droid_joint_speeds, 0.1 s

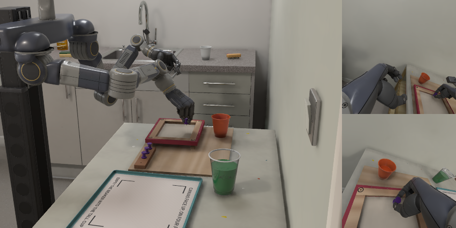R joints -7 81 -91 70 43 -88 109, 548 98 83, 7 15 -99, 90 -44 0, 2, tips 15 34 124, 16 56 126, 6 45 63, -10 43 56, -22 42 51. L joints 78 36 -21 104 76 -96 27, 422 391 228, 35 -75 -56, -91 -42 -1, 42, tips 15 -18 124, 24 -75 126, 6 -75 125, -10 -40 66, -21 -39 59. Torso joints 533. Base. Camera 806 -1499 646, -19 93 -31, 98 19 -2

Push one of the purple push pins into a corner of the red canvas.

[-0.55, 0.11, -0.08, -0.85, 0.19, 0.44, -0.42, 1.00, 0.000, 0.000, 0.000, 0.000, 0.000, 0.000, 0.000, 0.000, 0.000, 0.000, 0.000, 0.000, 0.000, 0.000, 0.000, 0.00, -0.01, 0.00, 0.00, 0.00, 0.00, -0.01, 0.56, 0.000, 0.000, 0.000, 0.000, 0.000, 0.000, 0.000, 0.000, 0.000, 0.000, 0.000, 0.000, 0.000, 0.000, 0.000, 0.004, 0.000, 0.000, 0.00]
